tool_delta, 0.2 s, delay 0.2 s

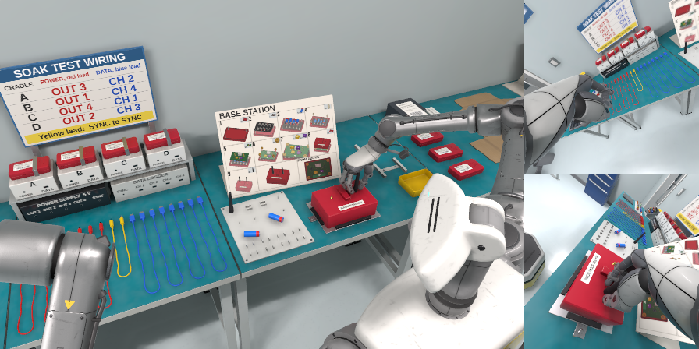R 295 917 1014, 2 100 -1, -97 2 -26, 17, tips 16 34 134, 25 67 135, 6 67 135, -11 44 69. L -345 609 433, 0 100 0, 54 0 -84, 0, tips 27 -85 103, 30 -114 134, 6 -44 70, -11 -41 63. Base. Camera 998, -1 65 76, 100 1 0

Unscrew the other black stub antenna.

R500501501498499558501t500500500m500500500r500500502 L500499500t500500500i501496498m501500499r500501501 B500500500
